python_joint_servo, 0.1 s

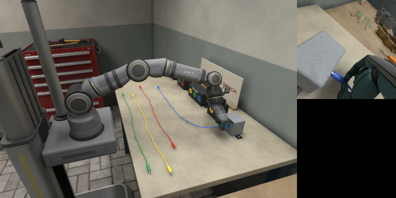R joints 1 62 -18 47 -13 67 93, 626 -156 32, 10 15 -98, -9 -98 -16, 0, tips 14 30 90, 16 45 92, 5 38 53. Torso joints 493. Base. Camera 170 -705 535, 21 85 -47, 97 -26 -3
arm.servo_j([0.010, 1.075, -0.312, 0.820, -0.224, 1.174, 1.631])
arm.gripper.move(0.000)
arm.move_thumb(0.014, 0.030, 0.090)
arm.move_index(0.016, 0.045, 0.092)
arm.move_middle(0.005, 0.038, 0.053)
torso.move(0.493)
base.move(0.000, 0.000, 0.000)

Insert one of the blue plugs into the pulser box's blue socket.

arm.servo_j([0.016, 1.101, -0.309, 0.769, -0.221, 1.197, 1.628])
arm.move_thumb(0.016, 0.037, 0.087)
arm.move_index(0.018, 0.037, 0.088)
